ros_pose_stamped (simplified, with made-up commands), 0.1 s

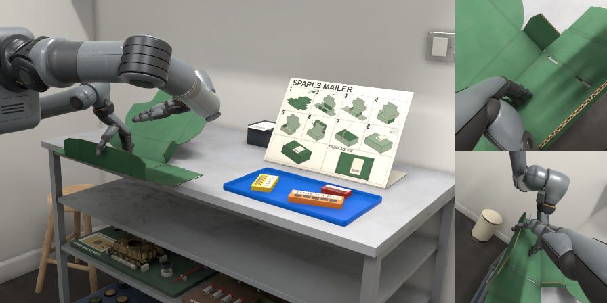R 429 -227 930, 2 21 -98, 7 97 21, 29, tips 60 102 74, 33 143 97, 6 152 101, -22 144 97. L 434 -16 836, -29 3 -96, -95 11 29, 96, tips 18 8 122, 29 -106 123, 6 -107 125, -18 -107 121. Base. Camera -570 -1277 1307, 75 60 -28, 63 -78 2
right_pose: {position: {x: 0.4287, y: -0.2270, z: 0.9302}, orientation: {x: 0.037, y: 0.994, z: 0.106, w: 0.008}}
right_gripper: {position: 0.0288}
right_thumb: {thumb_x: 0.0597, thumb_y: 0.1024, thumb_z: 0.0742}
right_index: {index_x: 0.0333, index_y: 0.1428, index_z: 0.0968}
right_middle: {middle_x: 0.0056, middle_y: 0.1525, middle_z: 0.1015}
right_ring: {ring_x: -0.0219, ring_y: 0.1443, ring_z: 0.0966}
left_pose: {position: {x: 0.4342, y: -0.0158, z: 0.8362}, orientation: {x: 0.659, y: -0.737, z: -0.109, w: 0.098}}
left_gripper: {position: 0.0960}
left_thumb: {thumb_x: 0.0176, thumb_y: 0.0085, thumb_z: 0.1217}
left_index: {index_x: 0.0291, index_y: -0.1060, index_z: 0.1235}
left_middle: {middle_x: 0.0056, middle_y: -0.1071, middle_z: 0.1247}
left_ring: {ring_x: -0.0180, ring_y: -0.1074, ring_z: 0.1211}
base: {forward: 0.0000, left: 0.0000, turn_left: 0.000}

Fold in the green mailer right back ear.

right_pose: {position: {x: 0.4300, y: -0.2271, z: 0.9295}, orientation: {x: 0.037, y: 0.994, z: 0.106, w: 0.008}}
right_gripper: {position: 0.0544}
right_thumb: {thumb_x: 0.0735, thumb_y: 0.0432, thumb_z: 0.1101}
right_index: {index_x: 0.0298, index_y: 0.1167, index_z: 0.1184}
right_middle: {middle_x: 0.0056, middle_y: 0.1286, middle_z: 0.1188}
right_ring: {ring_x: -0.0204, ring_y: 0.1292, ring_z: 0.1102}
left_pose: {position: {x: 0.4334, y: -0.0145, z: 0.8291}, orientation: {x: 0.658, y: -0.735, z: -0.120, w: 0.109}}
left_thumb: {thumb_x: 0.0172, thumb_y: 0.0084, thumb_z: 0.1219}
left_index: {index_x: 0.0288, index_y: -0.1059, index_z: 0.1235}
left_middle: {middle_x: 0.0056, middle_y: -0.1108, middle_z: 0.1240}
left_ring: {ring_x: -0.0176, ring_y: -0.1074, ring_z: 0.1211}
base: {forward: 0.0001, left: 0.0000, turn_left: 0.000}
